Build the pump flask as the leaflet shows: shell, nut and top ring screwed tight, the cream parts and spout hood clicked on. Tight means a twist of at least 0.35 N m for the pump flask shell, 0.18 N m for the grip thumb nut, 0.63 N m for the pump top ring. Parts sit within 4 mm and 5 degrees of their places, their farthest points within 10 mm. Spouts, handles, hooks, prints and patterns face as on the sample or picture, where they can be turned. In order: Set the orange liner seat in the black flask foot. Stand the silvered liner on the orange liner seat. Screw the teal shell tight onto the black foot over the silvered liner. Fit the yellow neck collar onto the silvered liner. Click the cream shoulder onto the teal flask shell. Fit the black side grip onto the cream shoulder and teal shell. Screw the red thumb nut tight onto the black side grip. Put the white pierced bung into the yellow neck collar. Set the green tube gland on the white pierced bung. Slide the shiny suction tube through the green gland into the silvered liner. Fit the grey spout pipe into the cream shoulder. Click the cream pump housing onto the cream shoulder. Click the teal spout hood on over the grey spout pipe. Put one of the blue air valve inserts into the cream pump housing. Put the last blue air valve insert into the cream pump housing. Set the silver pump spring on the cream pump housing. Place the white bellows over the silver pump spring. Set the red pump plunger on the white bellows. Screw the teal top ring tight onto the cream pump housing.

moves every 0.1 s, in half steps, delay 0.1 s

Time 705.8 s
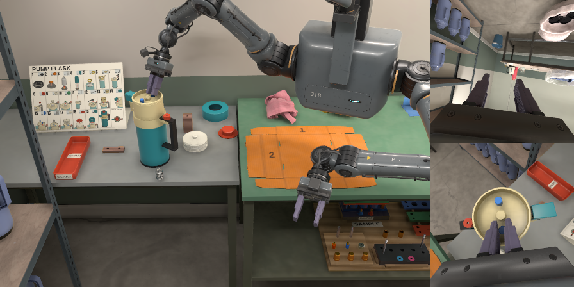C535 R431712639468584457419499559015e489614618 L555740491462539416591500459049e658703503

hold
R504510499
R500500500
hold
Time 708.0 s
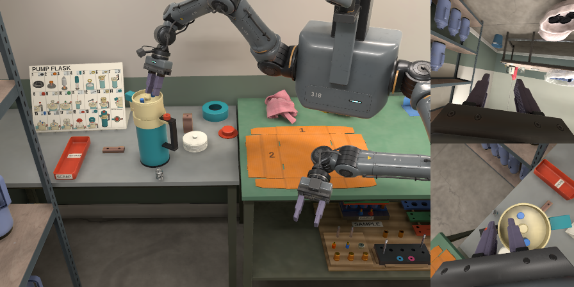C535 R434704619475591466422501562024e505609602 L555740491462539416591500459049e658703503

R506532404512504487500
R504556418514506486500
R503578440516506486500
R503596460514506488500
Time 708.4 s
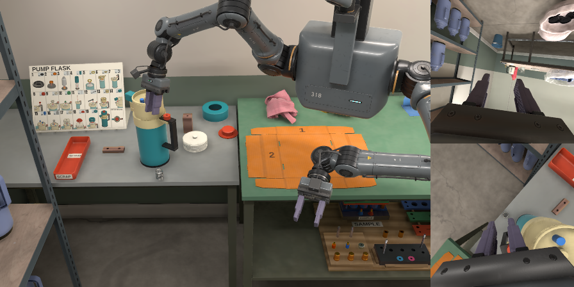C535 R435716601483596477425503566024e507617586 L555740491462539416591500459049e658703503

R502604480513506490500
R501608494513506490500
R500608502511504489500
R499608506511504489500
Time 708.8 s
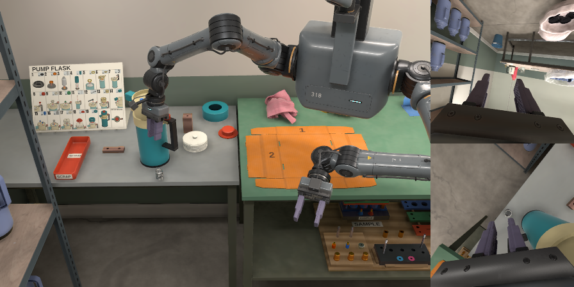C535 R436740598492599488428502569024e499632579 L555740491462539416591500459049e659703503

R499608512511504491500
R500606514511504493500
R500592514511504493500
R499576512509504495500e474552501
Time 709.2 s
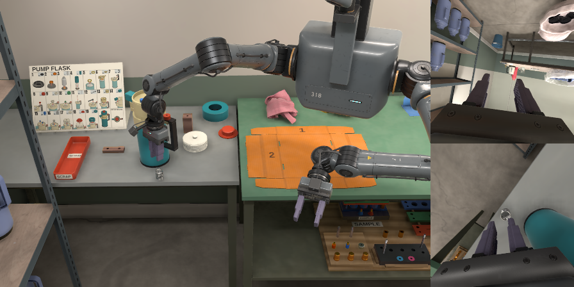C535 R436763601498600497430501571024e490649576 L555740491462539416591500459049e659703503

R499554510506502497500e481534504
R499534506504502499500
R500516502
R500504500500500500500
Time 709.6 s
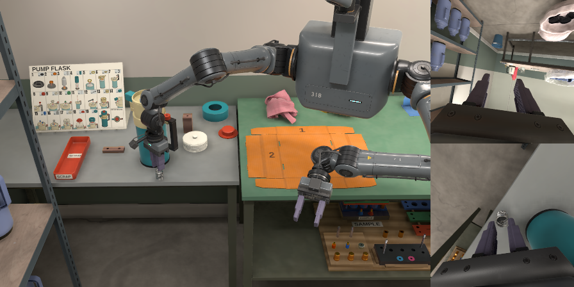C535 R435772603500600500431500573024e487654577 L555740491462539416591500459049e659703503

hold
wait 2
R500504500500500500525
R500508500
R500510500
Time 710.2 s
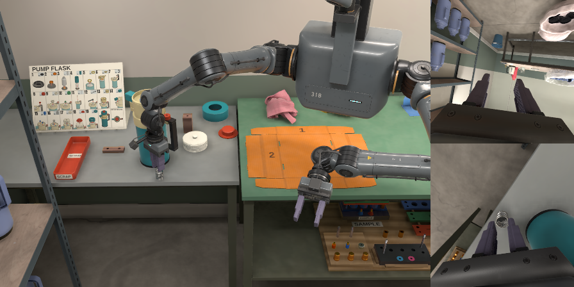C535 R435772603500600500431500573024e487655577 L555740491462539416591500459049e659703503

R500510502
R500516502
R500522500
R500526500
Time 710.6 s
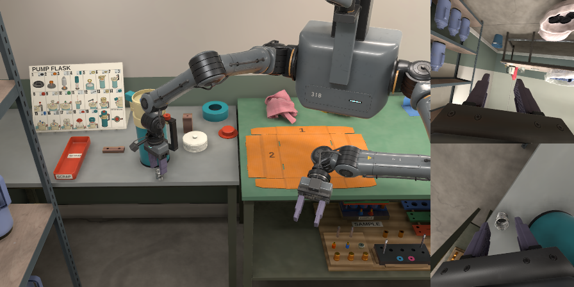C535 R435776603500600500431500573049e486658577 L555740491462539416591500459049e659703503

R502526500
R500514500
R500504500
hold
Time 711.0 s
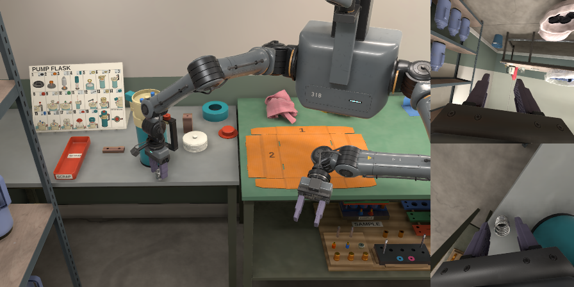C535 R435780603500600500431500573049e485660577 L555740491462539416591500459049e659703503

hold
R500500500500500500478
hold
hold
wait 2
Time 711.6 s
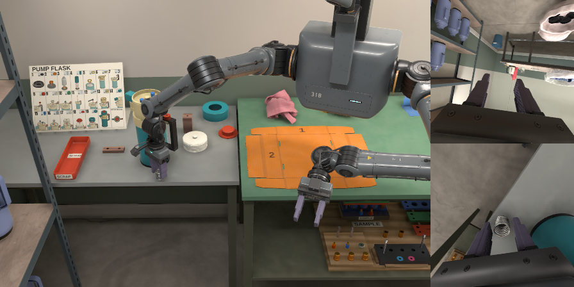C535 R435780603500600500431500573030e485660577 L555740491462539416591500459049e659703503

hold
R500496500
R500484500
R500466498
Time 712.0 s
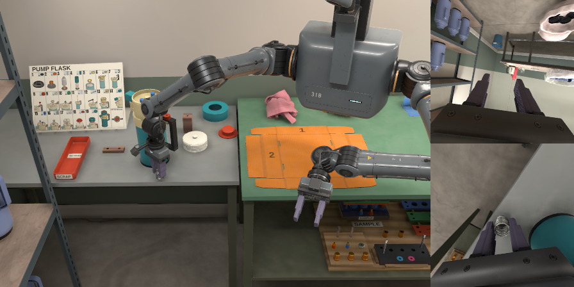C535 R435778603500600500431500573030e486659577 L555740491462539416591500459049e659703503

R498440498
R500418500500502500500
R500402500500504500500
R500390500500504498500e531424508
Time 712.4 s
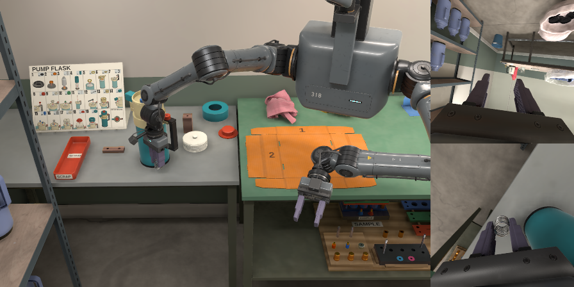C535 R435761603499600500432500574030e491648576 L555740491462539416591500459049e659703503

R500384500e533422514
R498384502500504500500
R498386504500504500500
R499388508500504498500
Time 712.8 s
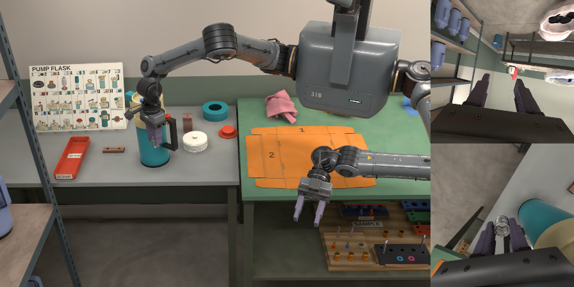C535 R435735603499600500434500575030e499631579 L555740491462539416591500459049e658703503

R498388514500504498500
R495388522500504500500
R492392533500504500500e519444545
R488402549500504500500
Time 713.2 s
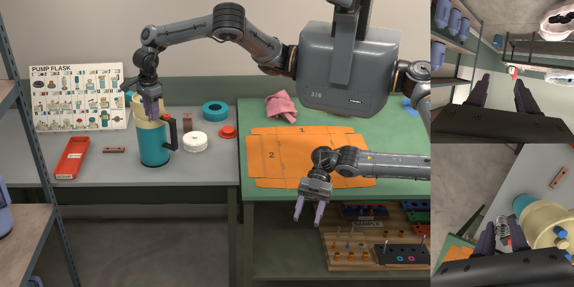C535 R434710608499600500437500577030e505618587 L555740491462539416591500459049e658703503

R481432574500504498500
R476464594500504498500
R478490594
R482508580502502500500
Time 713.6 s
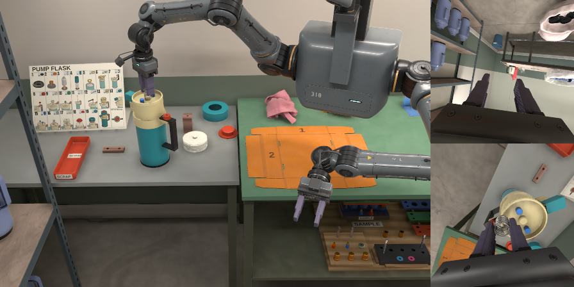C535 R430700624500600499439501579030e502614596 L555740491462539416591500459049e658702503

R487516555
R492518529500502500500
R497512512
R498506504
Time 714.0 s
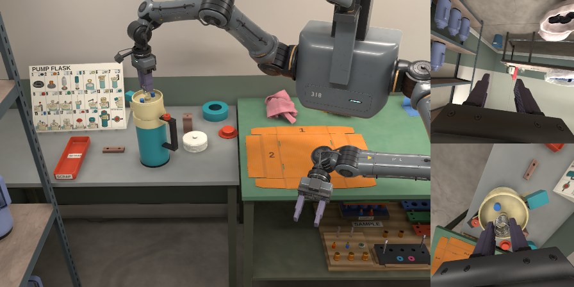C535 R428703635500600500440500580030e495616601 L555740491462539416591500459049e659703503

hold
hold
R500508500
R502516500
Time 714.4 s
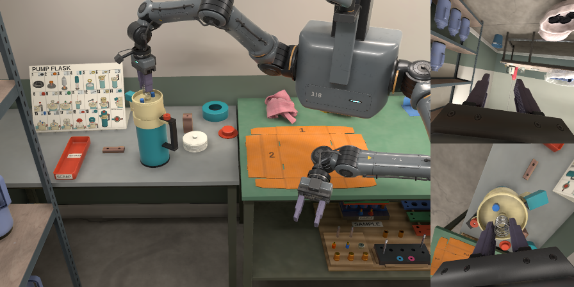C535 R427704635500600500440500580030e494617601 L555740491462539416591500459049e658703503

R502520500
R500522498
R500520498
R502516500
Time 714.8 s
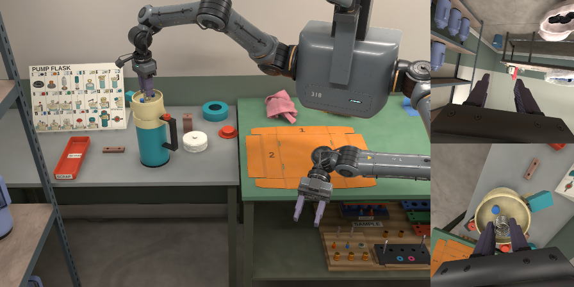C535 R428708635500600500440500580030e493619600 L555740491462539416591500459049e658703503

hold
hold
R500502500
hold
R500502500500500500508
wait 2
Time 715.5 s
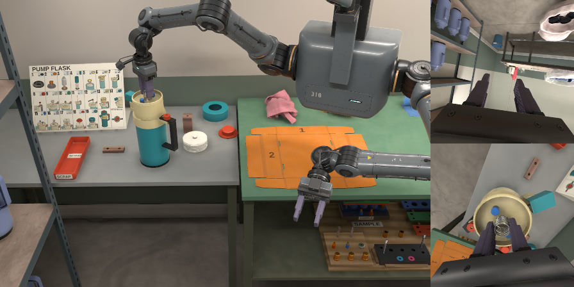C535 R428709635500600500440500580030e493619599 L555740491462539416591500459049e658703503

hold
R500498500
R500486500
R500474500
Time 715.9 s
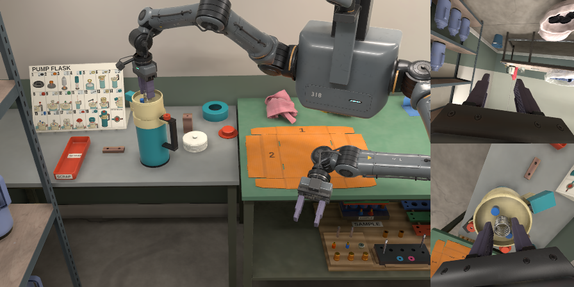C535 R428709635500600500440500580038e493619599 L555740491462539416591500459049e658703503

R500470500
R500472500
R500484500
R500496500
